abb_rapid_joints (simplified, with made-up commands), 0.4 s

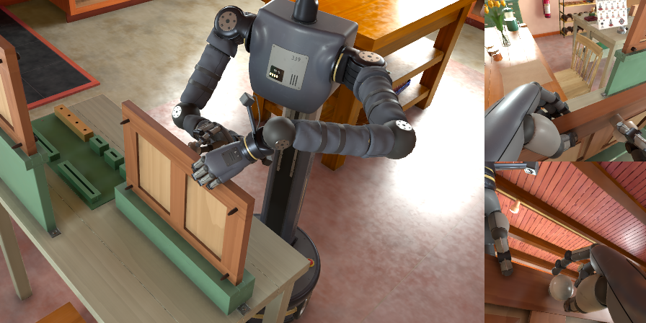R joints 36 10 -69 101 -89 -90 92, 550 -37 366, 97 -26 0, -7 -26 96, 11, tips -6 29 124, 35 66 126, 7 44 70, -10 40 64, -21 40 57. L joints 92 36 -82 84 101 -51 37, 618 33 381, -21 -54 -81, -93 36 0, 19, tips 15 -30 124, 21 -65 125, 4 -63 125, -13 -63 121, -28 -61 110. Torso joints 836. Base. Camera 1399 509 1194, -69 -33 -65, -51 86 10
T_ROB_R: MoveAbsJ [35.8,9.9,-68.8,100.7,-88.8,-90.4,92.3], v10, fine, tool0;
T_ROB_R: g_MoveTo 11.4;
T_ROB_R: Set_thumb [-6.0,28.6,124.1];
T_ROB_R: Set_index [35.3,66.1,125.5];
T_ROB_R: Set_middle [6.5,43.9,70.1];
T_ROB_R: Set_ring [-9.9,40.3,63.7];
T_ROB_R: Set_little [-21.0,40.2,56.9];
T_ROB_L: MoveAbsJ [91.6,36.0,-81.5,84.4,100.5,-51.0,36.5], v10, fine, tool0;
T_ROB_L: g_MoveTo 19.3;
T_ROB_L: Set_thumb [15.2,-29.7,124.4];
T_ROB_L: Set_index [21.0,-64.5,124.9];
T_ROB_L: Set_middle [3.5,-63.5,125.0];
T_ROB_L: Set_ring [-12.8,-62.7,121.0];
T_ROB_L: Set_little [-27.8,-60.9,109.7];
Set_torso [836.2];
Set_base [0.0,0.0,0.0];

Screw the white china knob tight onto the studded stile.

T_ROB_R: MoveAbsJ [35.8,10.0,-68.8,100.8,-88.8,-90.4,92.3], v10, fine, tool0;
T_ROB_R: g_MoveTo 0.0;
T_ROB_R: Set_thumb [8.7,39.9,124.8];
T_ROB_R: Set_index [26.0,53.7,122.2];
T_ROB_R: Set_middle [6.5,44.0,69.6];
T_ROB_R: Set_ring [-9.9,40.3,63.9];
T_ROB_R: Set_little [-21.0,40.3,56.4];
T_ROB_L: MoveAbsJ [91.7,36.1,-81.6,84.5,100.5,-51.0,36.7], v10, fine, tool0;
T_ROB_L: g_MoveTo 4.4;
T_ROB_L: Set_thumb [18.4,-50.5,117.4];
T_ROB_L: Set_index [20.6,-52.5,120.9];
T_ROB_L: Set_middle [4.1,-57.3,122.1];
T_ROB_L: Set_ring [-13.2,-61.7,120.9];
T_ROB_L: Set_little [-27.7,-60.8,109.7];
